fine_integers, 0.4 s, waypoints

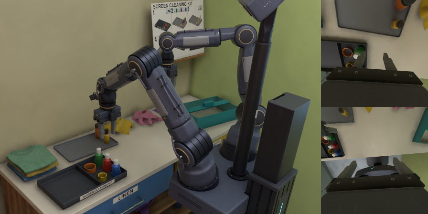R 377 28 292, 0 0 -100, 0 -100 0, 110. L 484 248 117, 0 0 -100, 1 -100 0, 53. Base. Camera -549 1070 854, 61 -68 -41, -72 -69 7
37661,2752,29201,31401,-1,-22,11000,48373,24843,11729,-31382,-128,70,5250,0,0,0

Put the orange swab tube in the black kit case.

37658,2736,29198,31408,1,-9,11000,63252,17801,9828,-31380,-124,6,5250,-14,0,1
